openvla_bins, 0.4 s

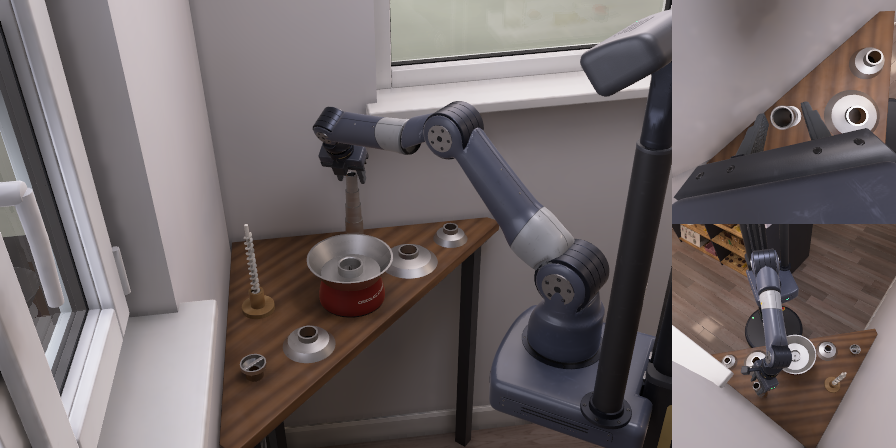R 40 -121 1872, 23 48 85, 93 14 -33, 50. Camera 1102, -6 -85 -53

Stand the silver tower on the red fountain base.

128 133 131 128 128 128 91
